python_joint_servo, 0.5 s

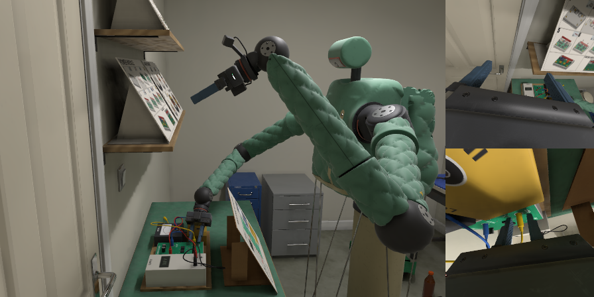R joints 39 51 -68 107 67 -35 -17, 705 -129 67, 33 65 -69, -89 45 0, 30. L joints 60 53 -19 118 -112 83 23, 767 339 723, 78 -37 -50, -40 -91 4, 110. Torso joints 848. Base. Camera 957 1260 793, -25 -94 -22, -97 26 0
right.servo_j([0.674, 0.882, -1.185, 1.872, 1.164, -0.606, -0.299])
right.gripper.move(0.030)
left.servo_j([1.041, 0.931, -0.335, 2.067, -1.948, 1.441, 0.399])
left.gripper.move(0.110)
torso.move(0.848)
base.move(0.000, 0.000, 0.000)

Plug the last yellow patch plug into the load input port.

right.servo_j([0.753, 0.943, -1.171, 1.961, 1.194, -0.773, -0.245])
